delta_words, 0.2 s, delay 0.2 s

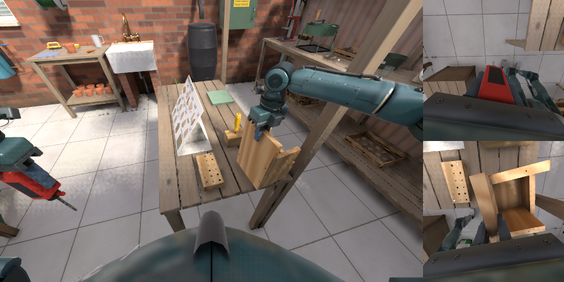R 173 363 398, -2 100 1, 91 1 41, 18. L -400 310 184, 1 100 -1, 100 -1 1, 42. Base. Head 0 44. Camera 631, 0 70 72, 100 0 0

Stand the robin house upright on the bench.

R left 9 up 6 away 27 cw 27 close 18 L up 2 tipaway 0 close 10 B500500500
